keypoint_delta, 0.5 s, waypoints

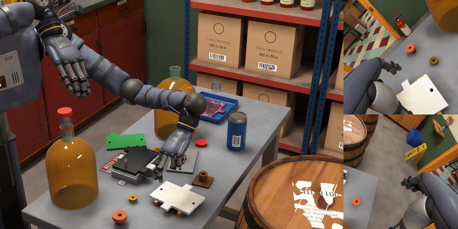R -262 528 1154, 0 100 0, 68 0 -73, 96, tips 15 -12 123, 21 106 124, 4 106 125, -13 107 122, -28 104 102. L -5 866 1247, 0 100 -2, 63 1 78, 96, tips 15 12 123, 24 -106 124, 6 -105 125, -10 -40 66, -21 -39 60. Camera 987, 0 47 88, 100 0 0

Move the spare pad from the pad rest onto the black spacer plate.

R500500500 L499591499503500497499501501t500499500i500500500m500500500r500500500l500499499
